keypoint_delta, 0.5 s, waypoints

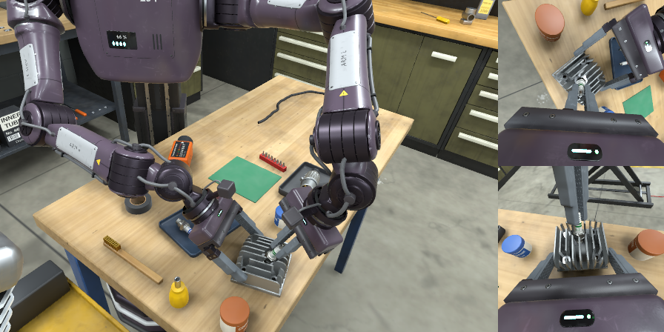R 38 555 448, 70 67 -22, -31 0 -95, 99. L 95 511 430, -40 91 13, -45 -32 83, 11. Base. Camera 588, 4 60 80, 100 -7 0

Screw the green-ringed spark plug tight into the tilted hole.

R499500500497500491504500510 L500500500507500519491498481 B500500500
